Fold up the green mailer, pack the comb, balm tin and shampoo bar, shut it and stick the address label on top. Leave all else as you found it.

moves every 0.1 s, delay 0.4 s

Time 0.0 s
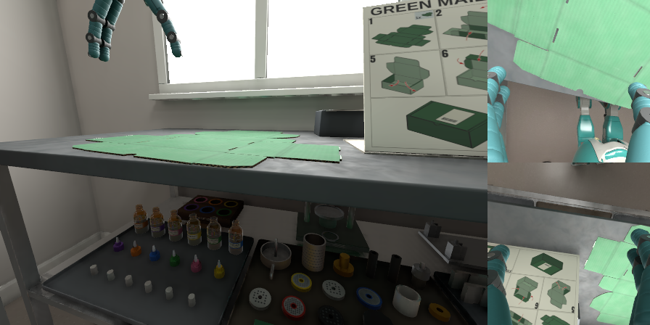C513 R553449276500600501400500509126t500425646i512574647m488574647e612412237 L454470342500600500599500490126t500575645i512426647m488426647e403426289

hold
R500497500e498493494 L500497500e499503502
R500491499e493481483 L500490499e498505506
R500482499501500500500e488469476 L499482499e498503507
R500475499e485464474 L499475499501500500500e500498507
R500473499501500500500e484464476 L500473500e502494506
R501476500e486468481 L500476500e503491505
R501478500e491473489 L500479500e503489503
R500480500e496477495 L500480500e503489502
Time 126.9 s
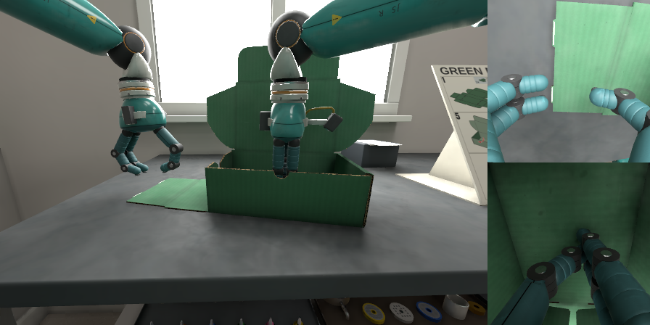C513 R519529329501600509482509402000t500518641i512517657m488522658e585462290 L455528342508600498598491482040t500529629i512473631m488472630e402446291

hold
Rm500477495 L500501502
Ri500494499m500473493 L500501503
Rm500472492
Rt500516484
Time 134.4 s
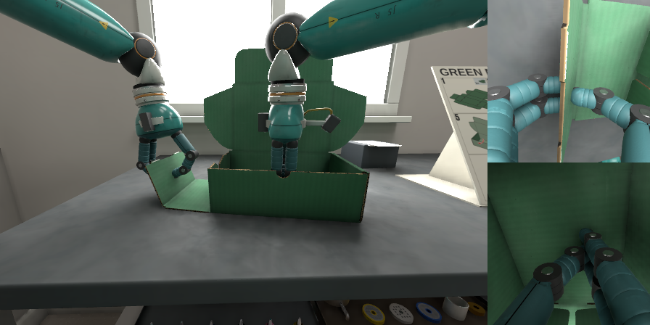C513 R518529330502600510482510402000t500521641i512520657m488519657e584463290 L466530339518598498598482487000t500510628i512494630m488494630e405448293

Rt500513491i500485497m500499499 L511482503502500516500
Rt500512492i500484497m500498498 L512481501502500515500
Rt500511493i500483497 L515481500502500512500
Ri500486498 L518482499501500509500t500488492i500509495m500509495
Ri500495499 L520483499500500505500e524488502
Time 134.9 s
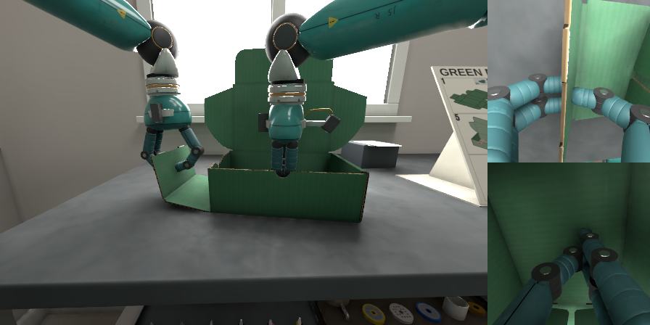C513 R518529330502600510482510402000t500520642i512518657m488519657e584463290 L469525340500600500599500486000t500510628i512494630m488494630e414442295

Rt500511492m500498500 L524485498e521490501
Rt500513490i500493499 L530488497e522494502
Ri500493499 L535491496e526496503
Rt500510494i500492499m500498500 L539497496
Rt500508495i500490498m500497500 L531502497
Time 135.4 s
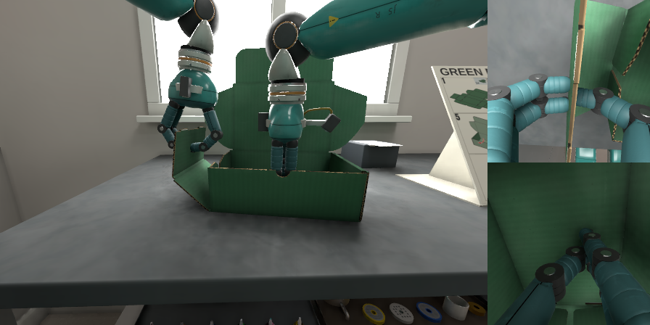C513 R518529330502600509482510402000t500522641i512520657m488519656e584462291 L478514339486599502598514486000t500510628i512495630m488494630e427435297

Rt500512491i500489497m500497501 L503504501
Rt500511492i500488496 L478506505
Ri500481494m500498500 L469509506
Rt500510493i500488497m500498500 L472512505t500491495i500506498m500506498
Ri500495500m500496500 L477513505t500499500i500502500m500502500
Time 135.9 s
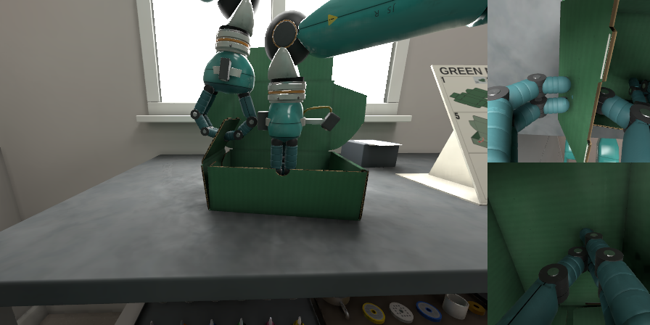C513 R518529330502600509482510402000t500523641i512520657m488520657e584462291 L491510337485599503598515486000t500511630i512494629m488494629e437434298

Ri500497501m500495500 L481513504t500503501i500499500m500499500
Rm500489498 L486511503t500504501i500498500m500498500
Rt500510493i500494500m500485496 L492508503t500505500i500496499m500496499
Ri500495500m500484495 L496505502t500506500i500493500m500493500
Ri500496500m500487496 Lt500513501i500485500m500485500
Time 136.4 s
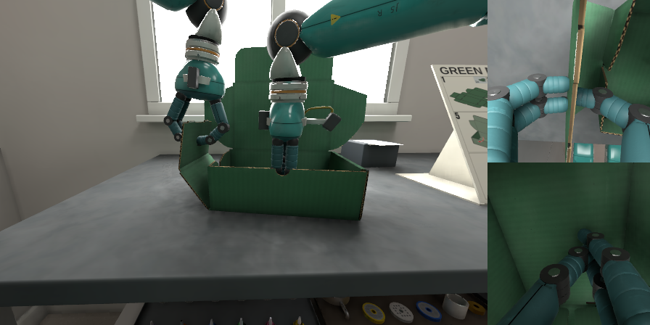C513 R518528330501599510482510402000t500523642i512519657m488521658e585462290 L477514339486599502598514486000t500510629i512494630m488493630e426436297

Rt500510493i500497500m500494499 L500501501t500516501i500482501m500482501
Ri500495499m500498501 L498495501501500496500t500513501i500485501m500485501
Ri500494499m500499501 L492476502504500485500e465490484
Rt500511494i500492498m500499501 L481465504506500475500e439491470
Ri500495498m500498500 L465473506508501471500i500498500m500498500
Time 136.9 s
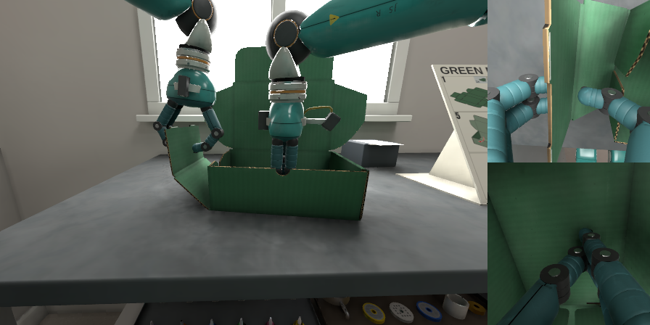C513 R518528330502599510482510402000t500522642i512520657m488517656e584462291 L475516339486599502598514486026t500523630i512481630m488480630e424437297

Rt500512492i500496498m500497500 L454491507509500471500t500500499
Rt500510493i500497498m500495499 L452505506511498472500
Rt500509494i500496497m500496500 L457517503512495474500
Rt500509494i500496498m500496499 L469531498514490476500
Rt500510492 L483542495514487478500
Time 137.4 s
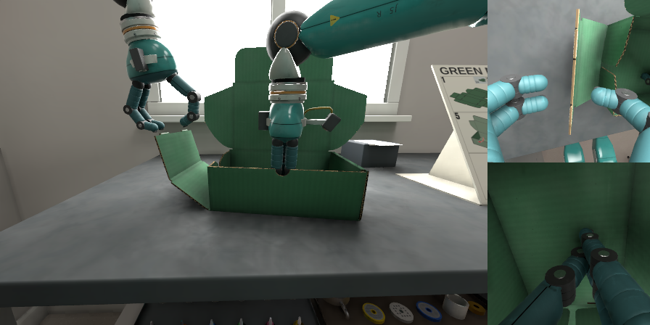C513 R518529330501599511482511402000t500522643i512520658m488519657e585462290 L462505341528595514595474484042t500531630i512472631m488471630e394438281

Rt500509494i500497500m500495498 L500545493511489483500
Rt500508494m500493497 L510540494507492488500
Rt500509494i500496500m500492497 L510523497504496494500
Ri500496501m500490498 L504508500501499498500
Ri500495501m500495500
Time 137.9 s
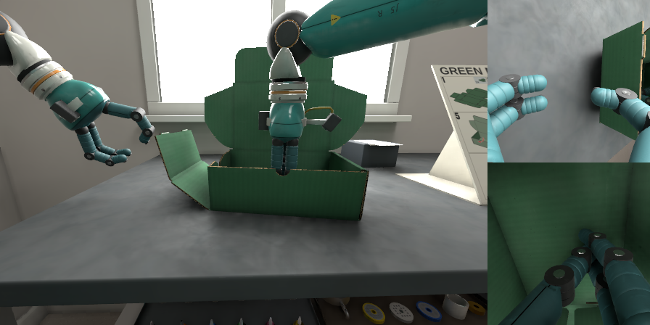C513 R518529330501599510482510402000t500524642i512520656m488519657e585463291 L450520340559569542579440488042t500530630i512471631m488471630e374450262

Ri500494501m500497500
Rt500508495m500498501 L504500502e503494503
Ri500493499m500497500 L517498501e510488512
Rt500508494i500490498m500498501 L528493499e513488516
Rt500508494i500489497m500499500 L531486498e510490512
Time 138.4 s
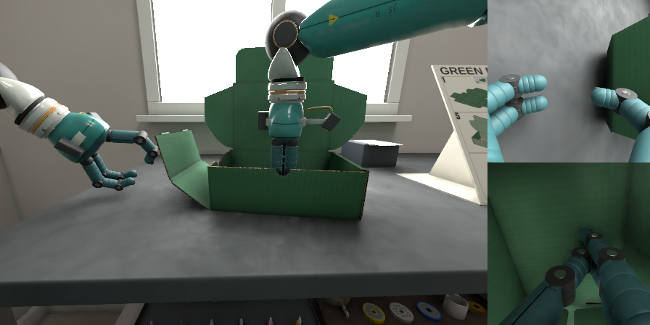C513 R518529330502599510482510402000t500523642i512520657m488519656e584462291 L453526339561564546576436489042t500530630i512471631m488471630e374452263

Rt500510493i500488496 L529482498
Ri500494497m500494499 L529482497
Rt500512492i500495497m500493499 L530485497
Rm500493499 L533490497
Ri500497499m500491498 L534494497
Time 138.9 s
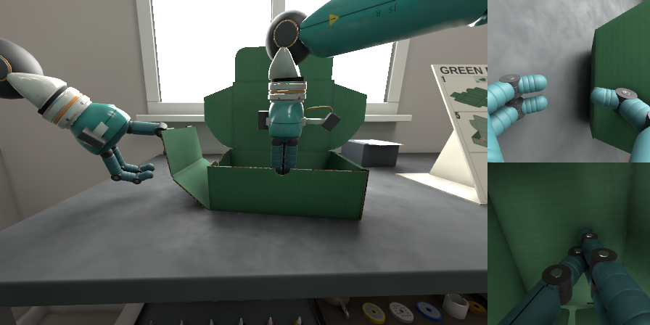C513 R518528330501599510482510402000t500521644i512519657m488519657e585462291 L466520337561564546576436489042t500530629i512471631m488471630e379447269

Rt500511492i500498500m500489497 L533497497t500499500
Rt500510493m500488496 L531500497
Rm500487495 L528504497
Rt500511492i500497500m500485494 L523507498
Rt500509494i500497501m500489496 L517510499t500501500
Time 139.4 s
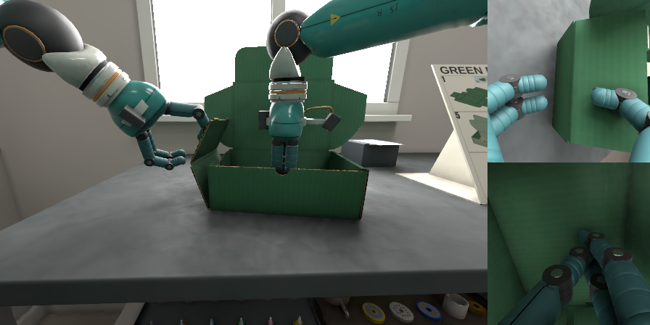C513 R518529330501600510482510402000t500523643i512518655m488521657e585462291 L483514335561565545576436489042t500530629i512471631m488471630e385449277

Rt500509494i500495501m500493498 L512511500501500502500t500500501i500501500e511506511
Rt500510494i500493500m500497500 L509510500502500510500t500498500i500503499m500502499e519495514
Rt500509494i500494500m500498501 L508509500502500516500t500497500m500504500
Rt500509494i500492499 L507510500502500515500
Rt500507495i500490498m500497501 L505513500501500512500m500505500
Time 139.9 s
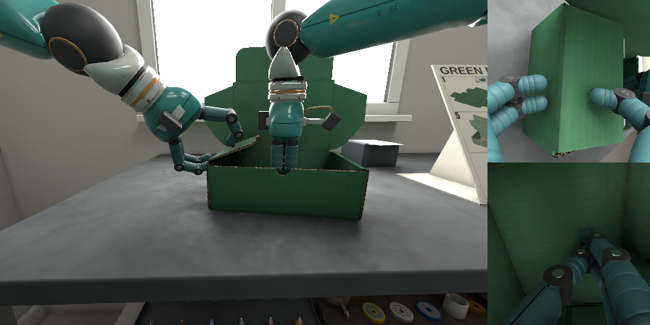C513 R518528330502600509482510402000t500524642i512521657m488516655e585462291 L494517333561565546577437488041t500529629i512471631m488470630e392453285

Ri500487497m500498501 L504513500501500511500
Ri500486496 L503512500501500510500m500506499
Rt500510493i500486495m500500501 L503510501500500508500
Rt500511492i500490496m500498500 L501510501500500507500
Rm500495499 L500509501501500507500
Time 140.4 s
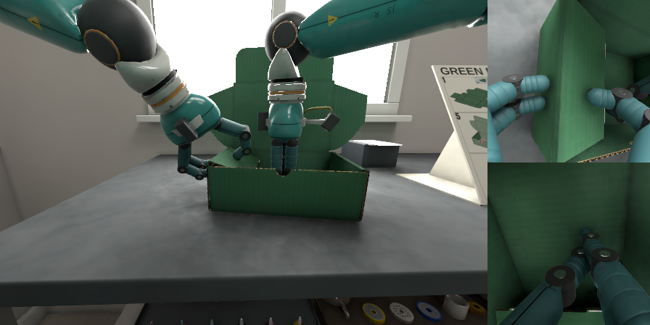C513 R518529330502600510482510402000t500522643i512520657m488517656e584462291 L495522333543576549590458486038t500527628i512474630m488469630e402450292

Rt500511492i500497499m500492499 L500509501501500507500t500498500i500502500m500506500
Ri500498500m500490498 L500507501500500507500t500497499m500505499
Rm500489497 L499506501500500507500t500496499i500503499m500505499
Ri500498500m500488496 L499506501501500507500t500496499i500503499m500506499e513494505
Ri500498500m500490496 L498506501501500507500t500496499i500504499e513494504
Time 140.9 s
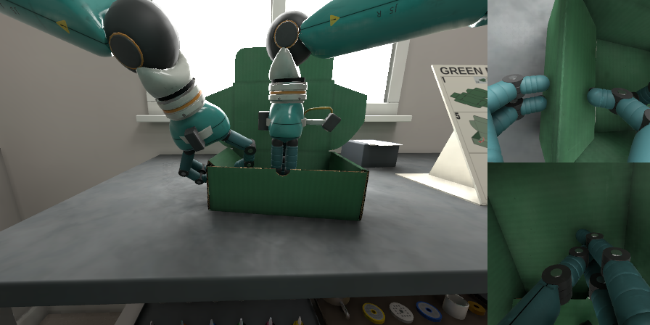C513 R518529330501599510482510402000t500522643i512516655m488520657e585463290 L495526333532580551595472485037t500527629i512474630m488472630e408450295

Ri500497501m500491496 L498505502500500507500t500496499m500505499e510496504
Rm500491497 L498505502500500506500t500495499i500504499m500505499
Ri500495500m500497499 L498504502500499506500t500495499i500504499m500505499
Ri500495500m500498501 L498504502501499506500t500495499i500505499m500505499
Rt500509494i500494499 L498504502501500506500t500495499i500505499m500506499
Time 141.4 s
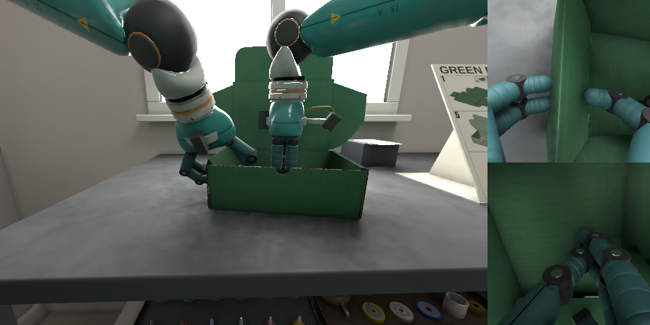C513 R518528330501600510482510402000t500524642i512519656m488516655e585462291 L494528333521583552598484485028t500522628i512478629m488476629e415447297

Ri500493498m500498501 L497504502500500505500t500494499i500506499m500506499
Rt500510493i500492498m500498501 L497504501500500504500t500494498i500506499m500506499
Ri500490497 L498504502500500504500t500492498i500506499m500506499
Ri500489497m500499500 L498504502500500504500t500491497i500507498m500506499
Ri500494499m500497499 L498504502500500504500t500491497i500507498m500507499
